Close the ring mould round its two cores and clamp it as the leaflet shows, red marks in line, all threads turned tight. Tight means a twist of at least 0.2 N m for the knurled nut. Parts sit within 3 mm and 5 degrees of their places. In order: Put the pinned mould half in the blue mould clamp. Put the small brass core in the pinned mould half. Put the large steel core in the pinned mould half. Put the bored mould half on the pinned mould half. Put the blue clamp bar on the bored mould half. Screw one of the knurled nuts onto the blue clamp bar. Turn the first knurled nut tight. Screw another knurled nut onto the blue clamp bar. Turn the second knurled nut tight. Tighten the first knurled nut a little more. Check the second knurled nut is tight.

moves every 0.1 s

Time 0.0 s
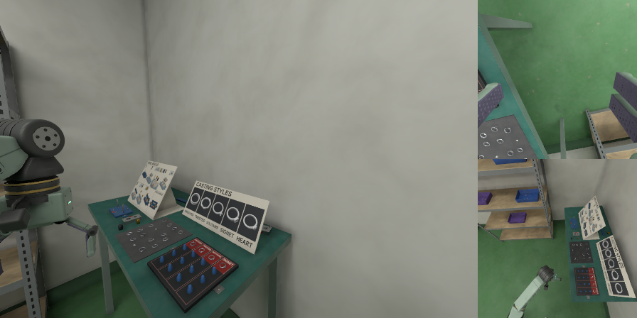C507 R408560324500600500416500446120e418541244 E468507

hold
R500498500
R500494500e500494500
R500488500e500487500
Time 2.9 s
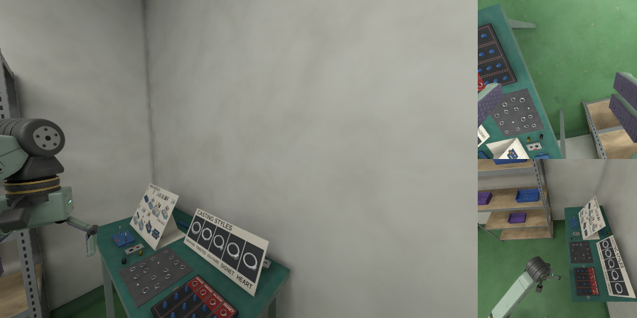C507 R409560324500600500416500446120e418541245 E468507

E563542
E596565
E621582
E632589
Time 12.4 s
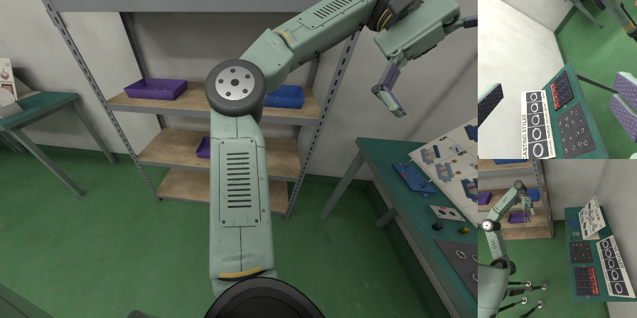C542 R580518310512539409445579527120e501529321 E520542

R515466479480509495500e523502503
R512471483483508496500e520502502
R508478488487507497500e515502501
R505484492490505498500e511501501
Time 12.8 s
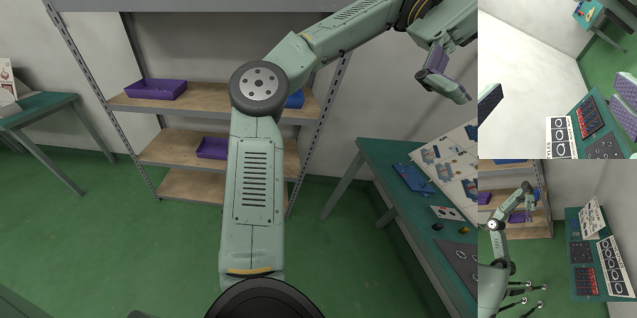C542 R584506304502517402452587514120e510530322 E520542

R503491496494502499500
R501496499
hold
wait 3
R500499499
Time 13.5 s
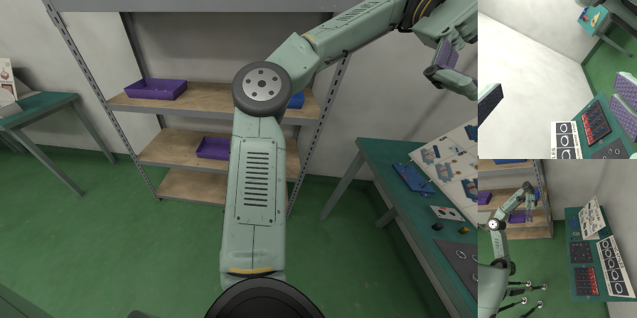C542 R585505303501514401452587511120e511530322 E520542

R501497497500501501500
R501495495499502503500
R502492494498502504500e507502501
R502490493498502505500e507504502
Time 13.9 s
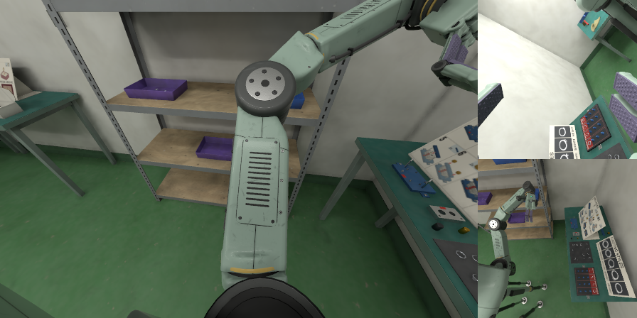C542 R585502301499512401450586511120e513530322 E520542

R501488491498503506500e509503502
R501486489498504507500e511503501
R501484488498504508500e512504501
R500482488497505509500e513504500
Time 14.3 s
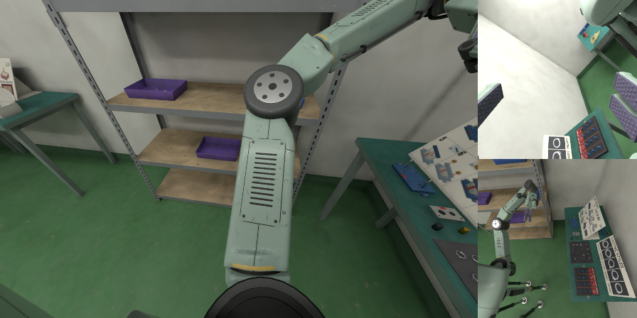C542 R586497297492509401441580512120e517531322 E520542

R498479487497506510500e515504500
R497477486497507512500e517505500
R496477487497507513500e517506500
R494476488497508514500e518506499
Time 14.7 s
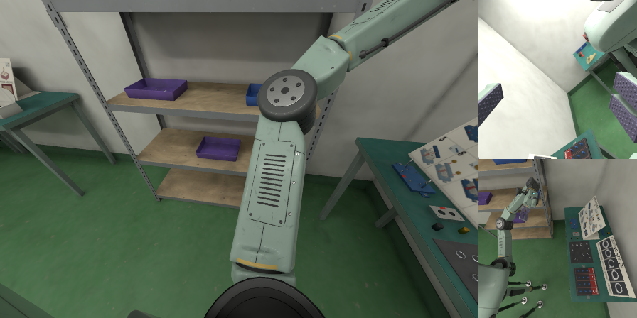C542 R584487291482503402429569515120e525533322 E520542

R493475489497509514500e520506498
R491474490497511515500e522507498
R489474493498512516500e522507497
R488474496499513517500e523507496
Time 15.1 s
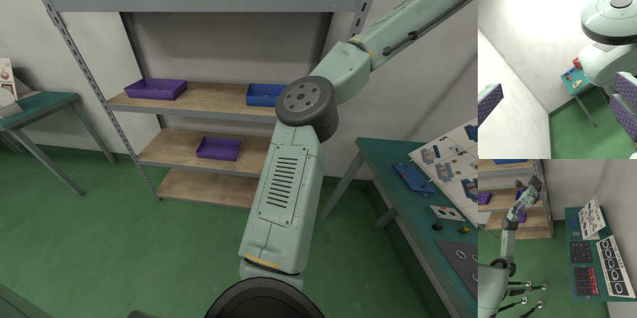C542 R580476287467495406419552526120e534535321 E520542

R487476499499514518500e524509496
R486477503500516519500e524509495
R485478507501518519500e526509493
R486479511502520519500e527509491
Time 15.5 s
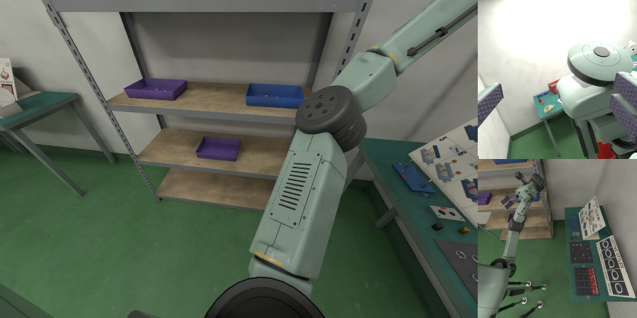C542 R574465288449484415416528545120e544538318 E520542

R487482515503521519500e526510491
R489485520505522518500e525510489
R491488524506523518500e526510489
R495492528507524517500e527512487
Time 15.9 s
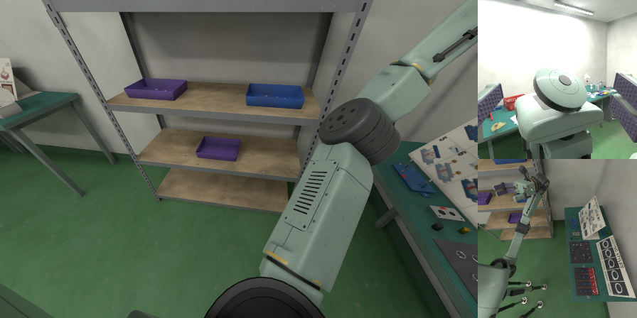C542 R569459296431473433430502571120e555542314 E520542

R498496532509526516500e527512485
R502501534510527514500e526511484
R498503536508530508500e525509482
R482504545500535495500e523503478
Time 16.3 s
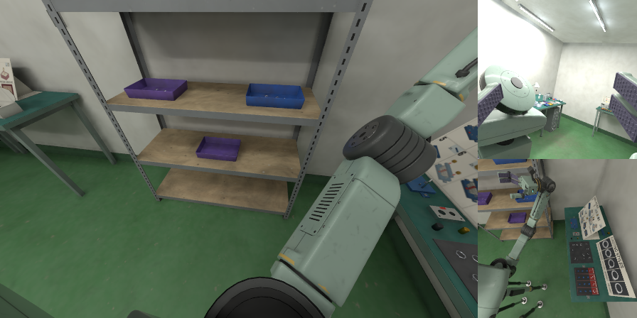C542 R569458310415465460465480592120e566546307 E520542

R470509556491539483500e521496475
R462519566478538474500e515492479
R459531573463535471500e506490487
R459540574456535472500e500489493
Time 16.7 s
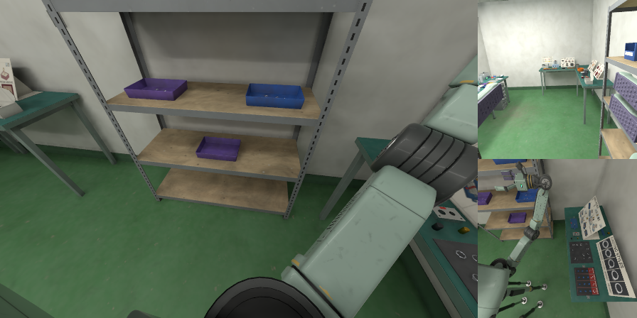C542 R553466338402496518517513598120e572544299 E520542

R451539558460531474500e494487499
R441534540466526477500
R436533529471523479500
R441537526475523481500
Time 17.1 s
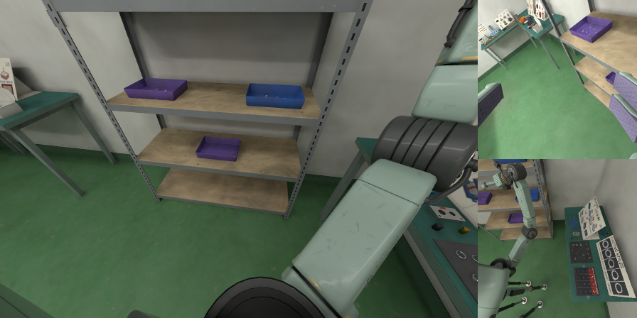C542 R530482358422545544562544565120e569539299 E520542

R447541524479524481500
R455543520482523483500
R461544517485523484500
R467544515488522485500
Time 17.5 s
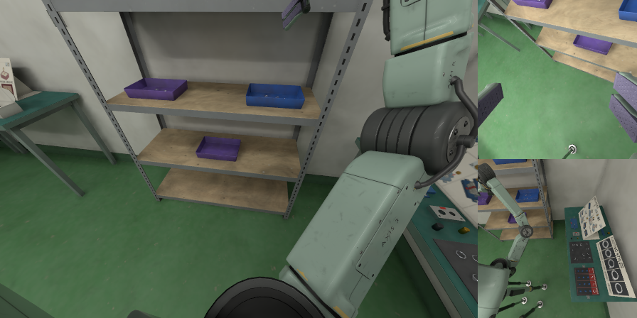C542 R511501368454574549589537527120e563534301 E520542

R473545513490521486500
R479543510493519487500
R485540508495518488500e493492500
R489536507496516490500e494492499
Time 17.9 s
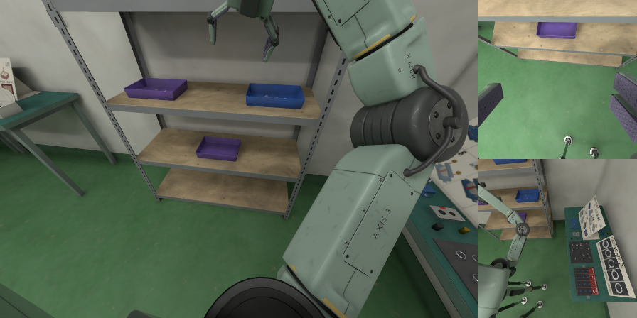C542 R501520373485586548598520495120e560531302 E520542

R492534505497514491500
R495530504499512492500
R497526503500511492500
R498523502499509493500
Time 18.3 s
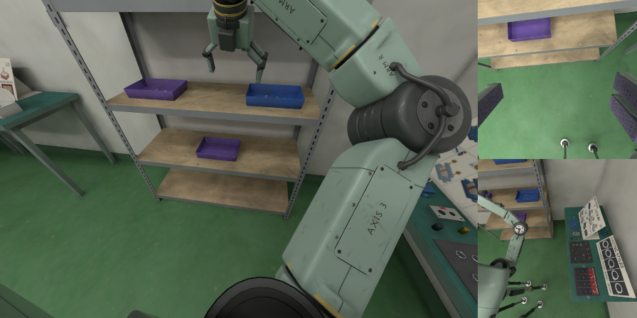C542 R499534375506588547597506475120e557529303 E520542

R499518501499507495500
R499515501500505497500
R500510500501504498500
R500505500500502498500
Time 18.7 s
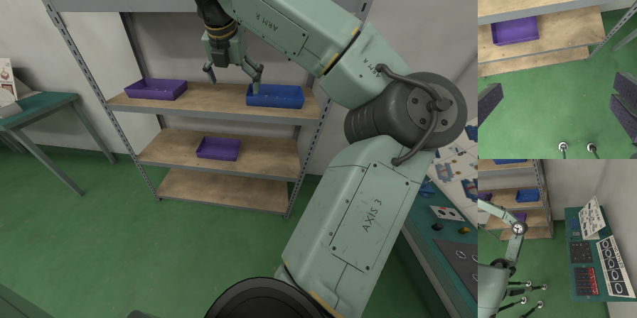C542 R499541376515588546594501467120e556529303 E520542

R501502500500501499500
R500501500
hold
hold
B500500499
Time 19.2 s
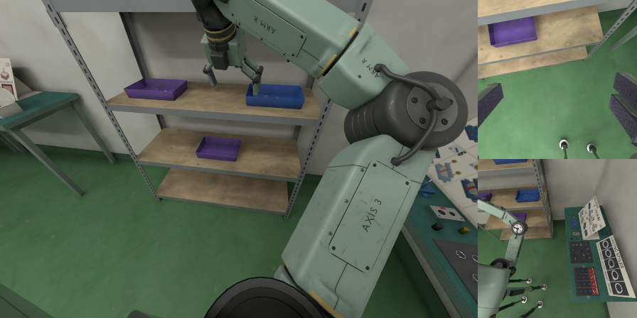C542 R499541376517587546594500466120e556529303 E520542

B502500495
B506501488
B510503480
B513504473
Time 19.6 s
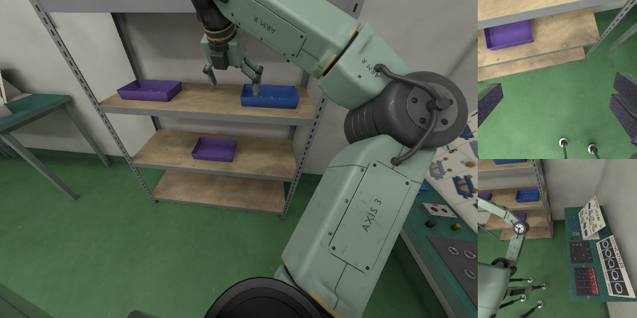C542 R499541376517587546594500466120e556529303 E520542

B516504467
B519505460
B522505454
B525506447
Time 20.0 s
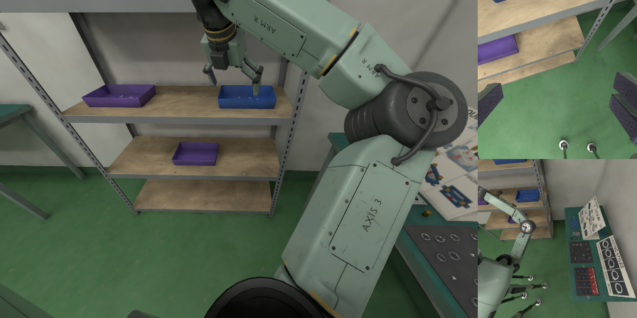C542 R499541376517587546594500466120e556529303 E520542

B528506442
B530507437
B532507433
B534508428
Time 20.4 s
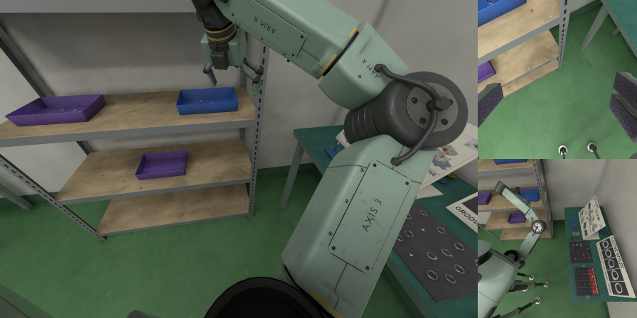C542 R499541376516587546594500466120e556529303 E520542

B536508425
B537508423
B538508421
B539508420
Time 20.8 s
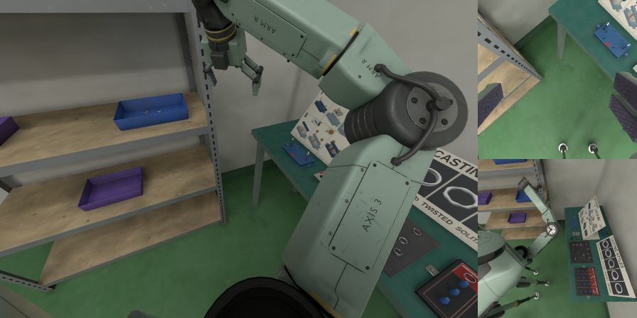C542 R499541376516587546594500466120e556529303 E520542

B539508419
B539508418
B539508418
B539508419
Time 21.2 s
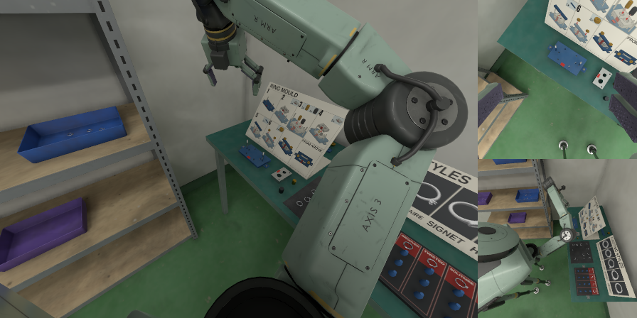C542 R499541376516587546594500466120e556529303 E520542

B538508421
B536508425
B535507427
B534507430
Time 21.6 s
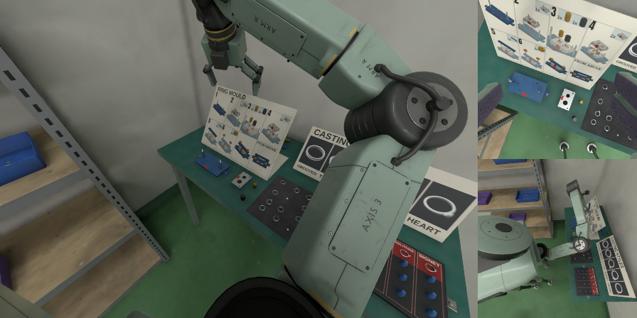C542 R499541376516587546594500466120e556529303 E520542

B531507436
B529507439
B525506446
B523505452
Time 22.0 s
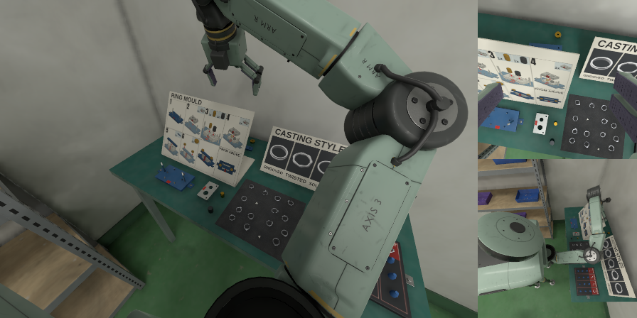C542 R499541376516587546594500466120e556529303 E520542

B520505458
B517505464
B514504471
B511503477
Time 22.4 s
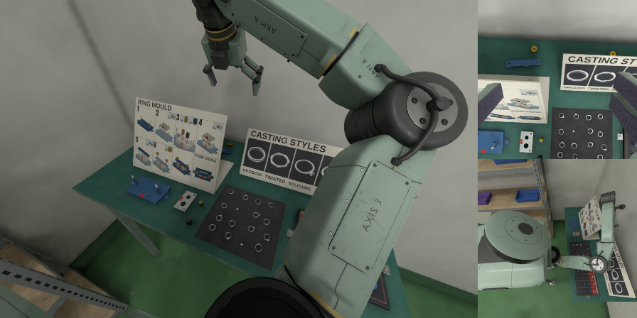C542 R499541376516587546594500466120e556529303 E520542

B507502484
B504501491
hold
hold
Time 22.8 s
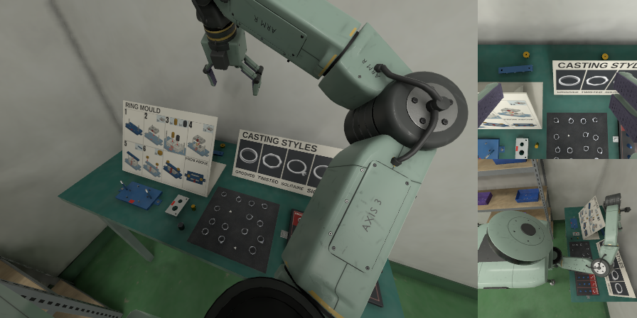C542 R499541376516587546594500466120e556529303 E520542

hold
R509505502498496499460
R519512504496492497460
R529518506494489496460
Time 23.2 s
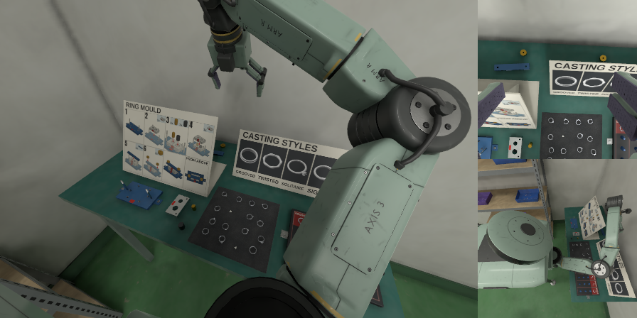C542 R503544376516588544596497472114e559531303 E520542

R535521507493486495460
R538523508493484495460
R539523508492484495461
R538523508492484495500
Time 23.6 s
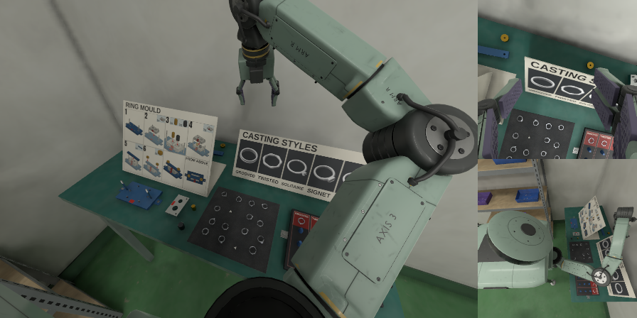C542 R518553380513592538599488495080e568539301 E520542

R538523508493484495500
R537523508494484495500
R538523508493483496500
R538523508493483496500
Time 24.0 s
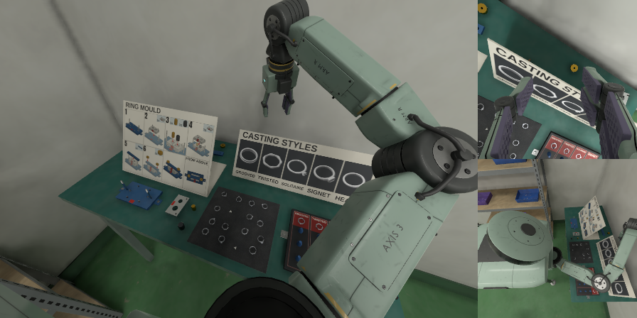C542 R535563383510595531596483521059e574546298 E520542

R539523508493484497500
R537522507494484497500e508506493
R538523507494483497500e507504493
R538522506494483497500
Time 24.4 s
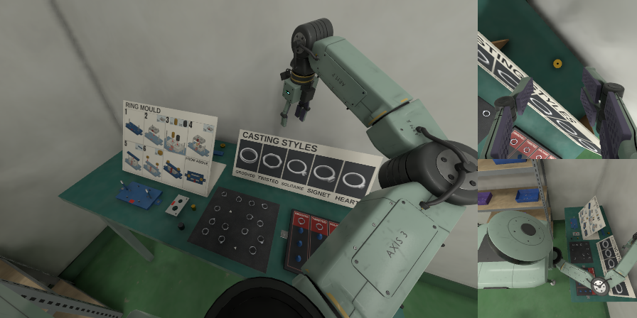C542 R551573387508597523587482546059e578550296 E520542

R538524504494483498500
R538524501494482498500
R537524499494482498500
R536524497494483499500
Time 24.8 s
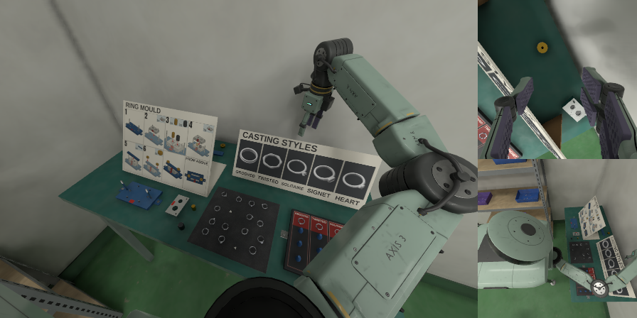C542 R568584388505599516571485569059e580556295 E520542

R536526495494483499500e505507496
R536526492495482499500e506502493
R537525489495482500500
R535525487495483500500
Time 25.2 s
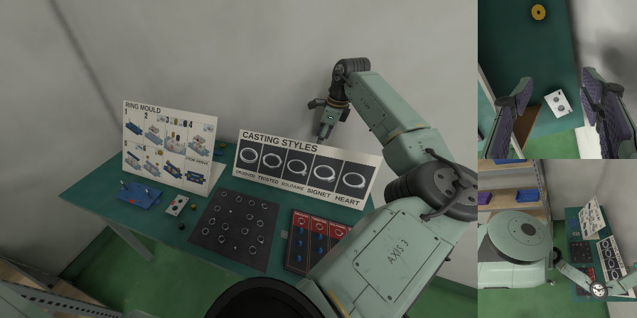C542 R584594384502600508550492586059e583559293 E520542

R535527485495483500500
R536527484495482501500
R535526484495482501500
R535527484495483501500
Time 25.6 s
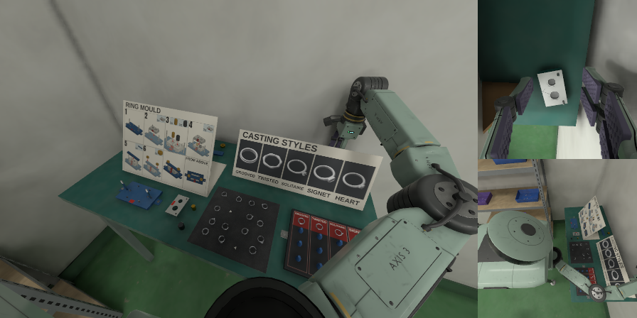C542 R599606378499600501526499597059e585564290 E520542

R532527485495484501500
R520525491497490501500
R508521496499496500500
R502513499
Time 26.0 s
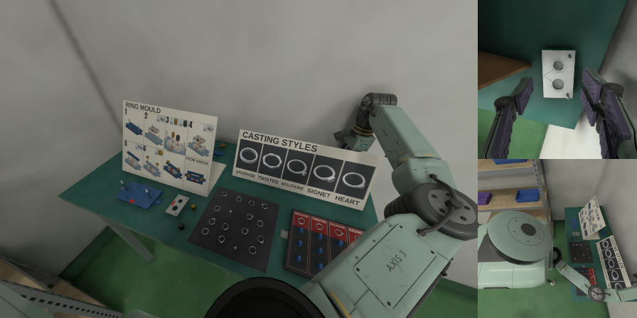C542 R608617373498600496511504599059e587569289 E520542

R500504500
hold
hold
R501507500
